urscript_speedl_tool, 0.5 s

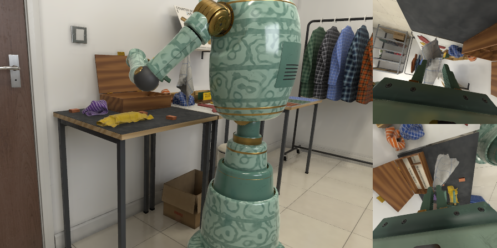R 16 -74 1598, -34 94 8, 70 31 -65, 9. L -104 108 1466, 59 47 66, -75 0 66, 40. Base. Camera 1094, 1 22 98, 100 -4 0

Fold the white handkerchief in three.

speedl(in_tool([-0.006, -0.009, 0.000, 0.03, 0.06, 0.40]), a=5) # right
rq_move(240) # right
speedl(in_tool([-0.003, -0.011, 0.005, -0.11, -0.04, -0.06]), a=5) # left
rq_move(163) # left
set_base([0.000, 0.000, 0.000])
